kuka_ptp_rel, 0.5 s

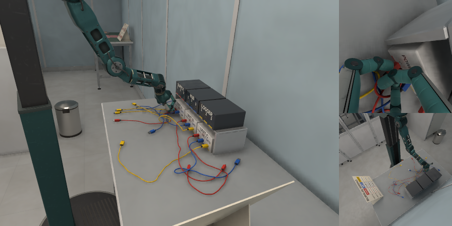R joints 0 20 53 37 -55 42, 598 40 24, 64 -13 -76, 21 -92 33, 18, tips 0 -13 139, -20 -11 117, -14 8 139. Torso joints 827. Base. Camera -112 -1034 596, 48 77 -42, 85 -52 3

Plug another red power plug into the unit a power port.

PTP_REL {A1 0.00, A2 -0.19, A3 0.38, A4 -0.07, A5 -0.12, A6 0.12}
GRIP(23.9)
